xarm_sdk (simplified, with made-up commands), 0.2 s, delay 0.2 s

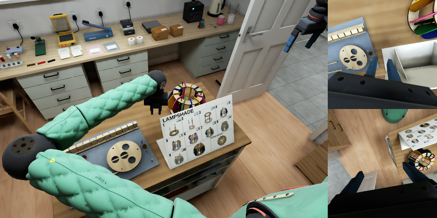R 630 -393 536, 0 0 -100, 0 100 0, 110. L 693 237 232, 0 0 -100, -29 -96 0, 27. Base. Camera 107 410 970, 61 -22 -76, -31 -95 3
right.set_servo_cartesian([629.9, -392.9, 535.9, 179.9, -0.1, -180.0])
right.set_gripper_position(850)
left.set_servo_cartesian([693.0, 236.8, 232.1, -179.8, -0.2, -16.8])
left.set_gripper_position(209)
base.move(0.0, 0.0, 0.0)

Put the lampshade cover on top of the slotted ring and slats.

right.set_servo_cartesian([629.4, -391.5, 536.3, 180.0, -0.1, -180.0])
left.set_servo_cartesian([654.3, 346.4, 231.3, -180.3, -0.1, -3.6])
left.set_gripper_position(233)
